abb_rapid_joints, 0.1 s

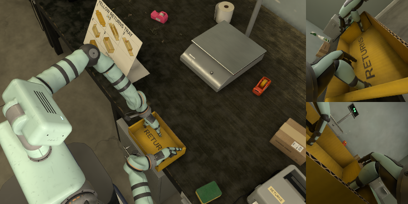R joints 26 29 -61 110 -9 -101 110, 456 -119 849, 55 -19 -81, 81 -10 58, 60, tips 14 -9 104, 13 89 104, 5 39 58. L joints 89 38 -118 89 98 -7 -5, 470 49 813, 2 0 -100, -34 94 -1, 52, tips 15 5 103, 13 -83 105, 5 -36 63. Torso joints 282. Base. Camera 87 -472 2062, 32 44 -84, 81 -59 0
T_ROB_R: MoveAbsJ [25.6,28.6,-60.5,110.3,-9.2,-101.1,109.9], vmax, fine, tool0;
T_ROB_R: g_MoveTo 60.4;
T_ROB_R: Set_thumb [14.0,-9.4,103.6];
T_ROB_R: Set_index [12.7,88.6,103.9];
T_ROB_R: Set_middle [5.5,38.5,58.2];
T_ROB_L: MoveAbsJ [88.5,37.5,-118.0,88.6,98.2,-7.4,-5.2], vmax, fine, tool0;
T_ROB_L: g_MoveTo 51.5;
T_ROB_L: Set_thumb [14.7,4.5,103.2];
T_ROB_L: Set_index [12.6,-83.0,105.4];
T_ROB_L: Set_middle [5.1,-36.1,62.7];
Set_torso [281.5];
Set_base [0.0,0.0,0.0];

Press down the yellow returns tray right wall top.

T_ROB_R: MoveAbsJ [25.4,28.1,-61.0,108.3,-9.7,-100.2,110.8], vmax, fine, tool0;
T_ROB_R: g_MoveTo 61.3;
T_ROB_R: Set_thumb [9.8,-11.2,102.7];
T_ROB_R: Set_index [12.6,88.5,104.2];
T_ROB_R: Set_middle [4.6,38.0,62.0];
T_ROB_L: MoveAbsJ [86.1,37.7,-116.5,87.6,99.3,-8.4,-7.8], vmax, fine, tool0;
T_ROB_L: g_MoveTo 48.5;
T_ROB_L: Set_thumb [17.4,6.4,102.9];
T_ROB_L: Set_index [13.9,-73.6,107.1];
T_ROB_L: Set_middle [5.1,-36.1,63.0];
Set_torso [280.0];
Set_base [-0.1,0.0,0.0];
